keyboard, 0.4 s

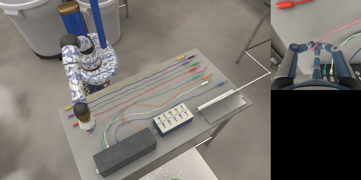R -306 1075 445, -4 100 -4, 99 3 -15, 6, tips 0 -12 145, 6 8 143, -5 8 143. Base. Camera 2007, -3 83 56, 100 4 0

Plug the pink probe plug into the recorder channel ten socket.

> d21 r2 s43 k4 q24 l1 z9
